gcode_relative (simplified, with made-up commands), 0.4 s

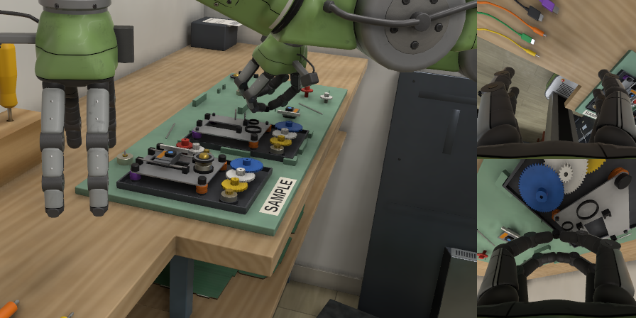R 436 -112 61, 37 -23 -90, 52 86 0, 8, tips 18 -12 131, 18 12 131, -18 5 130, -18 -7 130. L 434 404 143, 0 0 -100, 51 -86 0, 126, tips 18 74 147, 18 -74 147, -18 -74 147, -18 74 147. Base. Camera 120 814 374, 32 -86 -40, -92 -38 6

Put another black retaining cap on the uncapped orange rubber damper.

T1 G91 G1 X-3.6 Y5.7 Z-10.8 A0.1 B-0.3 C0.9 S0.0
